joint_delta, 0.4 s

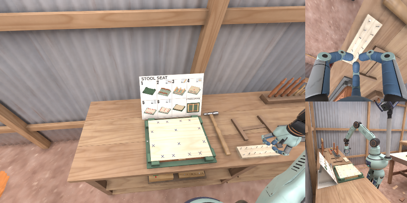R joints 56 40 100 7 37 -61, 281 -428 903, 0 1 -100, 100 -1 0, 16, tips 0 -16 132, 14 8 132, -14 8 132. Torso joints 313. Base. Head -5 48. Camera 48 203 1563, 67 -6 -74, -9 -100 0

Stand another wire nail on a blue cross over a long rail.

R517595430502472480500i501501500m500500499 B500500500
